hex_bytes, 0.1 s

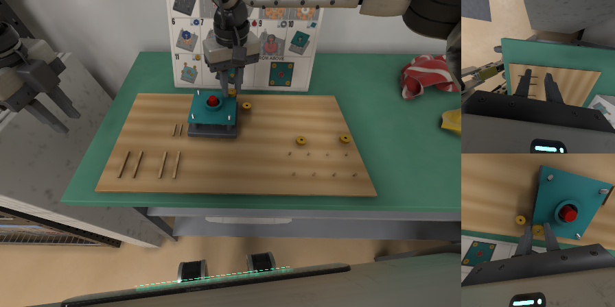R 2 311 405, 0 100 0, -93 0 -37, 23. L -313 264 255, 0 100 0, 14 0 99, 28. Base. Head -6 56. Camera 390, 0 83 56, 100 0 0

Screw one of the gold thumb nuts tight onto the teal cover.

8008008007FD801AAAFFF800800800800800800C10800800800800800
